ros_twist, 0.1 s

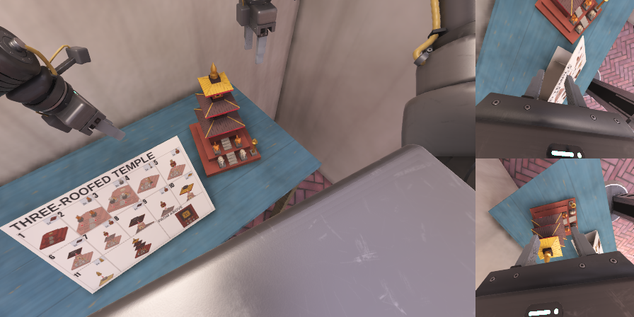R 575 -319 388, 0 1 -100, -100 9 0, 60. L 511 80 352, 12 -29 -95, -92 -40 0, 40. Base. Camera 110 -32 717, 47 -24 -85, -46 -89 0

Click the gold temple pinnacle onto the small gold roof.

right_twist: {linear: {x: 0.000, y: 0.000, z: 0.000}, angular: {x: 0.00, y: 0.00, z: 0.00}}
right_gripper: {position: 0.060}
left_twist: {linear: {x: 0.000, y: 0.000, z: 0.000}, angular: {x: 0.00, y: 0.00, z: 0.00}}
left_gripper: {position: 0.040}
cmd_vel: {linear: {x: 0.000, y: 0.000}, angular: {z: 0.00}}
